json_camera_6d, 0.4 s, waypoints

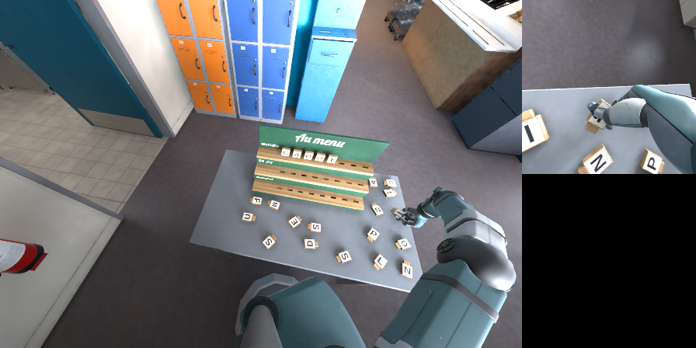R 644 190 822, -33 0 94, 43 89 15, 0, tips 56 53 114, 21 42 64, 6 50 120. Base. Head 70 58. Camera 828, 0 -54 -84
{"arm": {"position": [0.644, 0.190, 0.822], "rotation": [0.839, -0.457, 0.295, 0.433, 0.889, 0.148], "gripper": 0.000, "thumb": [0.056, 0.053, 0.114], "index": [0.021, 0.042, 0.064], "middle": [0.006, 0.050, 0.120]}, "base": [0.000, 0.000, 0.000], "head": [1.220, 1.005]}

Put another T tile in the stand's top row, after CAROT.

{"arm": {"position": [0.640, 0.178, 0.810], "rotation": [0.809, -0.510, 0.292, 0.483, 0.860, 0.166], "gripper": 0.000, "thumb": [0.053, 0.055, 0.114], "index": [0.021, 0.042, 0.064], "middle": [0.006, 0.048, 0.119]}, "base": [0.000, 0.000, 0.000], "head": [1.218, 1.005]}
